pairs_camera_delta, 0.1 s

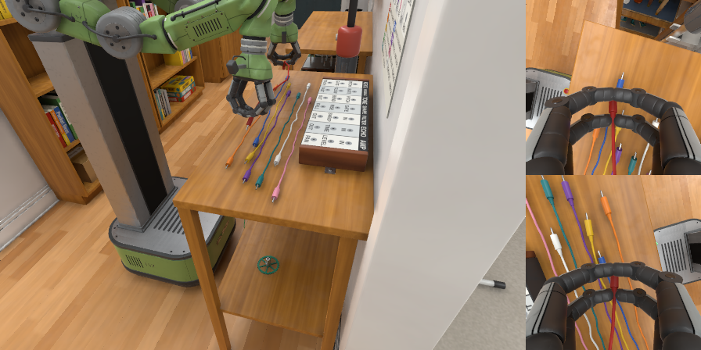R -33 -148 763, -8 90 44, -86 -28 43, 0, tips 18 -4 131, 18 5 131, -18 10 130, -18 -8 131. L 76 -404 1088, 6 58 81, 100 -2 -6, 0, tips 18 4 131, 18 -5 132, -18 -9 130, -18 9 130. Base. Camera 1183, -4 -79 -61

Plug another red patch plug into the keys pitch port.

R: position x=+8 y=-7 z=+0 rotation rx=+2.9 ry=+7.0 rz=+1.4 thumb thumb_x=+0 thumb_y=+19 thumb_z=-16 index index_x=+0 index_y=-29 index_z=-26 middle middle_x=+0 middle_y=-27 middle_z=-22 ring ring_x=+0 ring_y=+28 ring_z=-24 | L: position x=+5 y=+0 z=-11 rotation rx=-5.8 ry=-4.4 rz=-3.8 thumb thumb_x=+0 thumb_y=-19 thumb_z=-17 index index_x=+0 index_y=+30 index_z=-27 middle middle_x=+0 middle_y=+27 middle_z=-22 ring ring_x=+0 ring_y=-27 ring_z=-22 | base forward=+0 left=+0 turn_left=+0.0
